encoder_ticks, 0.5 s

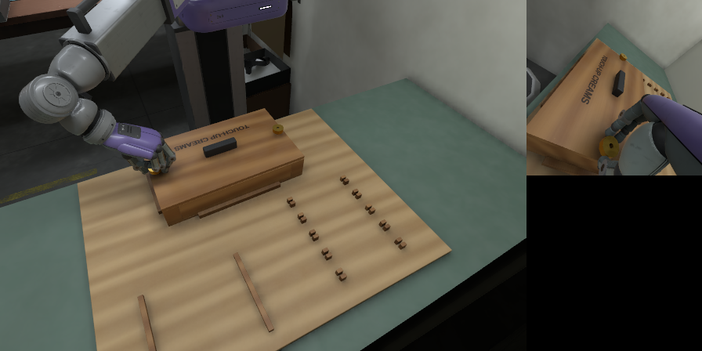R joints 45 81 187 31 -101 -121, 528 -359 898, 1 0 -100, 24 97 0, 26, tips 15 26 122, 24 67 123, 6 68 123, -8 32 78, -18 32 70. Torso joints 700. Base. Camera 1038 -351 1384, -59 30 -75, 46 89 0
2564,2973,187,2406,903,668,26,15,26,122,24,67,123,6,68,123,-8,32,78,-18,32,70,700,0,0,2048

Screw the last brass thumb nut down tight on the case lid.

2552,2976,199,2377,857,601,21,15,29,122,24,64,123,6,62,123,-8,32,78,-18,32,71,700,0,0,2048
